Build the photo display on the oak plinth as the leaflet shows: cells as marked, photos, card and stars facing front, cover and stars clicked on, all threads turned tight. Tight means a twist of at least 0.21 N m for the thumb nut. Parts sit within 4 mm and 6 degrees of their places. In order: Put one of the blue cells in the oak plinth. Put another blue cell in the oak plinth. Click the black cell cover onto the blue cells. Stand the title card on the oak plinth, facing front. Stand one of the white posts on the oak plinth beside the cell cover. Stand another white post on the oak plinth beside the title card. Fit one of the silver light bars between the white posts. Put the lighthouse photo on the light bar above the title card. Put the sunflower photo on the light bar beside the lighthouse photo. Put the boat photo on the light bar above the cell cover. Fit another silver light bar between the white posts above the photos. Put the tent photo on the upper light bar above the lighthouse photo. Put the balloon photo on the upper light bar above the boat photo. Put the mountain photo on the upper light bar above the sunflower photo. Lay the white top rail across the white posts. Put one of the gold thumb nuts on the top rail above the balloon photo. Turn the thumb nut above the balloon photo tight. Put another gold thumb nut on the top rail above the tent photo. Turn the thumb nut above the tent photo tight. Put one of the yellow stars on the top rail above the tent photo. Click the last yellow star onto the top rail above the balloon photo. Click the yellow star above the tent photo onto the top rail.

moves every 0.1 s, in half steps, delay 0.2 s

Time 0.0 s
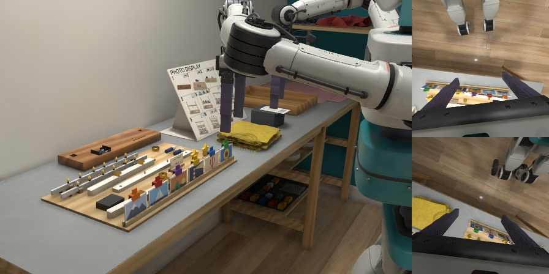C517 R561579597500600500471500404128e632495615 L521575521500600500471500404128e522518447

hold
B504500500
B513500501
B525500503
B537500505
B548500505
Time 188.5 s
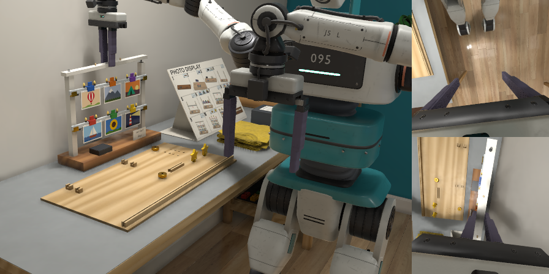C517 R422560635498600499416499554023e497505632 L530575456500600500585500447128e602518437

hold
hold
R498502499
hold
hold
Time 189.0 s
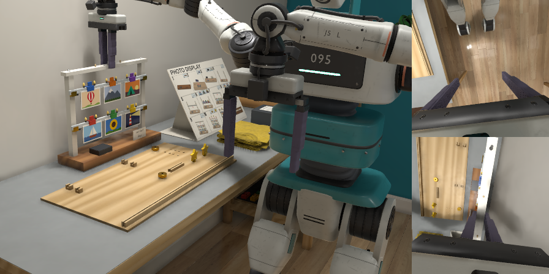C517 R422562636499600499416499554023e497506632 L530575456500600500585500447128e602518437

R500502500503500499513
hold
hold
hold
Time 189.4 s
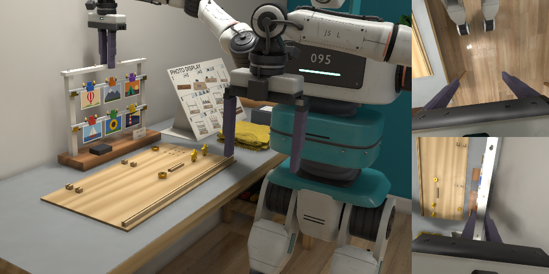C517 R421562635499600500416499554023e497506632 L530575456500600500585500447128e602518437

hold
hold
hold
hold
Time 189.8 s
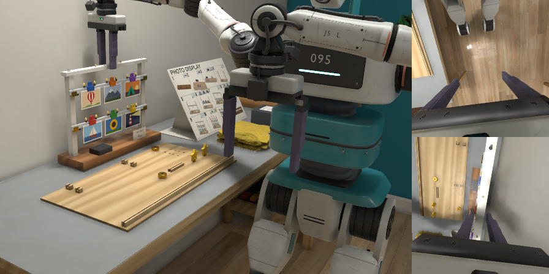C517 R421562635499600501416499554036e497506632 L530575456500600500585500447128e602518437

R500490500
R504476501500500500510
R520462499501500498500
R538456497502500497500
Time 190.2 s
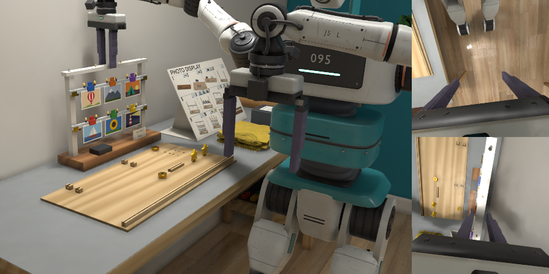C517 R422560635499600501416499554036e497505632 L530575456500600500585500447128e602518437

R563468497505500496500
R581488494508500496500e568488524
R578522495506500494500
R563552497504498493500
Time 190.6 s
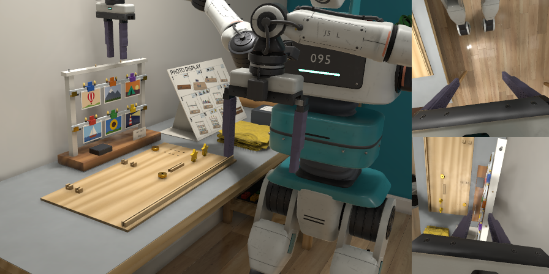C517 R432553635501600504416498554046e503501633 L530575456500600500585500447128e602518438

R544578496
R534592496502500497500
R530596499502500497500
R530596499
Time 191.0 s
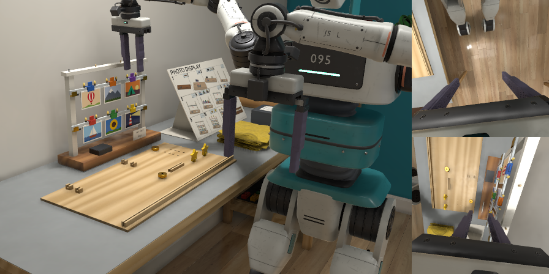C517 R445569634504600508415499553046e517504640 L530575456500600500585500447128e602518438

R528596497501500498500
R528596497502500497500e508528513
R528594497e507528512
R528596497503500499500e502524508
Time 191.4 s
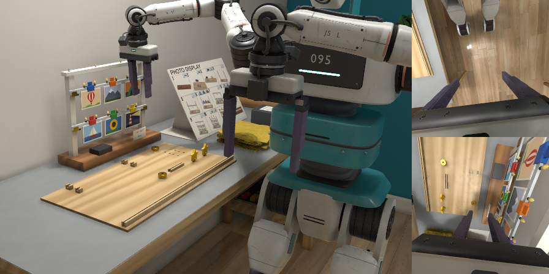C517 R451588633506599509415500553046e520508642 L530575456500600500585500447128e602518438

R530596499503500499500e500522507
R529594496503498499500e494524506
R526588498501498498500e488524504
R522576500501500498500e488524504
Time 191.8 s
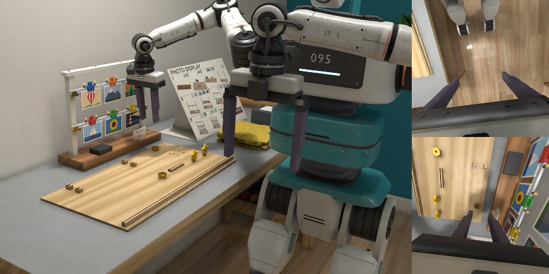C517 R458609633507599511415500553046e520514644 L530575456500600500585500447128e602518437

R513552502
R507530500
R503512499
hold
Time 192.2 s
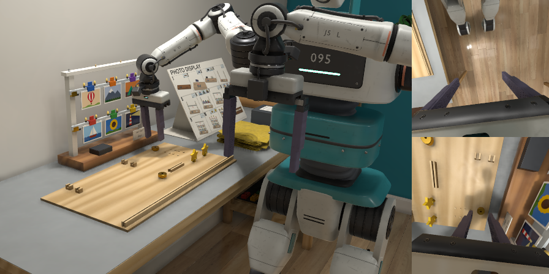C517 R462625633508599512415500552046e518519645 L530575456500600500585500447128e602518437

R499500502
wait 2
R498504499
R497512501
R498522503
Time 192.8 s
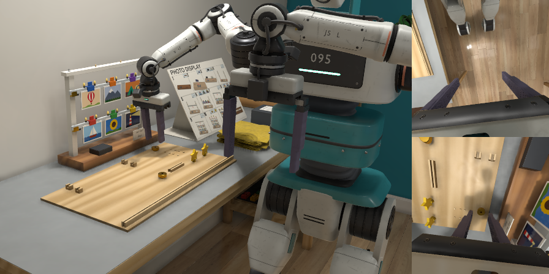C517 R462625633508599512415500552046e517520645 L530575456500600500585500447128e602518437

R498532506500498500500
R499534504
R501528503
R501518503e493514500
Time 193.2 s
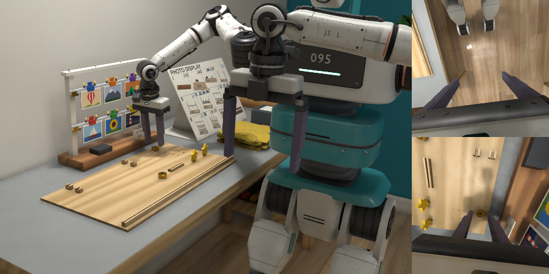C517 R461631634508599512414500552046e515522645 L530575456500600500585500447128e602518437

R502510501e497512501
R502506501
hold
hold
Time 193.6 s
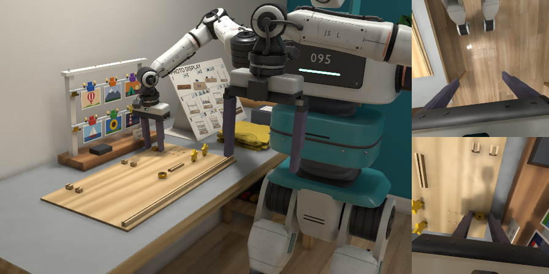C517 R461634634508599512414500552046e514524645 L530575456500600500585500447128e602518437

R500498500500500500460
R500498500500500500460
R501500498500500500460
hold
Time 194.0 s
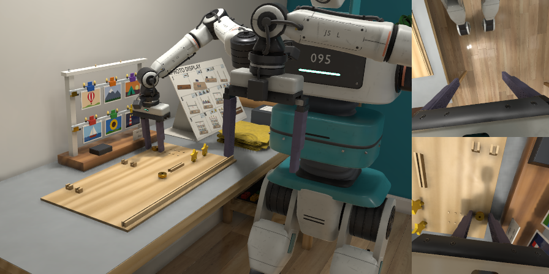C517 R461634634508599512414500552046e514524645 L530575456500600500585500447128e602518437

R500500500500500500460
R500500500500500500490
R500500500500500500490
R500500500500500500490
hold
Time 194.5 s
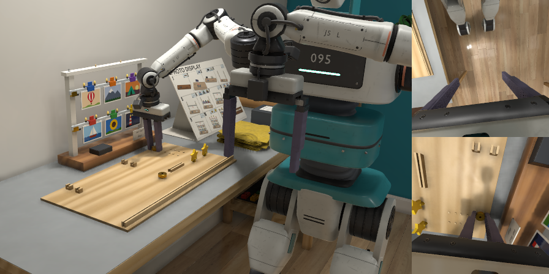C517 R462634634508599512414500552027e514524645 L530575456500600500585500447128e602518437

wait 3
R500492500
R498482499
R491460496500494500500
R481436492500488500500e507482497
R471418485498480499500e505478496
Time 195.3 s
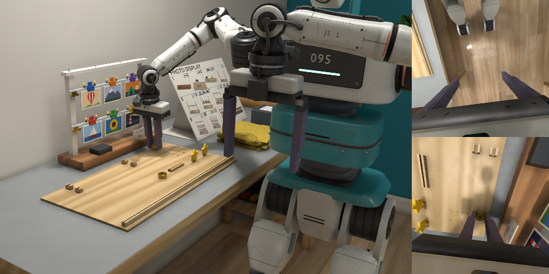C517 R461630634507599512413500550027e515521645 L530575456500600500585500447128e602518437

R464408483498474499500e503476495
R460404480498474499500e497476493
R460404480497474501500e493480493
R460404480497472501500e488482492
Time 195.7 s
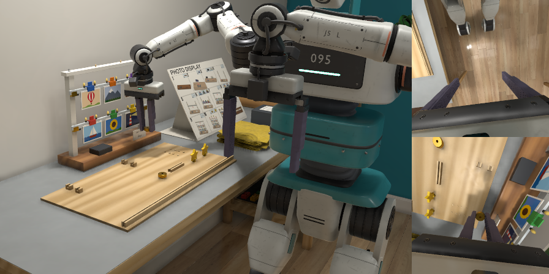C517 R453610630505599512406501534027e516516644 L530575456500600500585500447128e602518438

R459402479498472499500e484482492
R455404477498470499500e476484489
R454406476499470502500e471482485
R454406476499468502500e465486484
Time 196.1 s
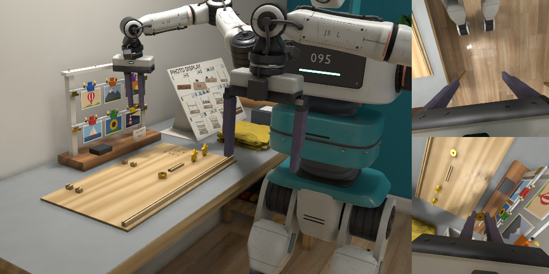C517 R445591626503599512401501516027e514513642 L530575456500600500585500447128e602518438

R451406476500466500500
R449408475500466500500
R447412474499466502500
R446424473499464502500e452478467
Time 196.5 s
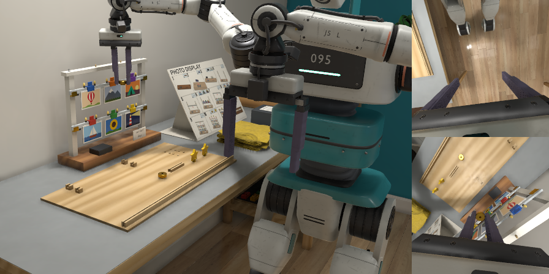C517 R433567620499599511401501488027e504509637 L530575456500600500585500447128e602518438

R443438474500462500500e455468460
R438460470502460501500e455466455
R433478467501458503500e456480458
R433488467502456504500
